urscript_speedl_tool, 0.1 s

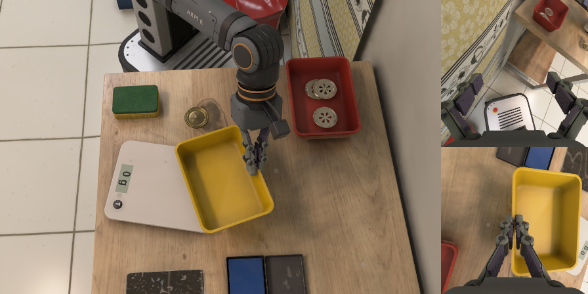R 51 863 378, 1 88 -48, -93 -17 -33, 2. L 177 827 967, 23 66 -71, -78 -31 -54, 106. Camera 959, -1 90 43, 100 1 0

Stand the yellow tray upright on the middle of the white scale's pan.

speedl(in_tool([-0.006, 0.126, 0.032, -0.31, -0.13, 0.68]), a=5) # right
rq_move(255) # right
speedl(in_tool([0.000, 0.000, 0.000, 0.00, 0.00, 0.00]), a=5) # left
rq_move(0) # left
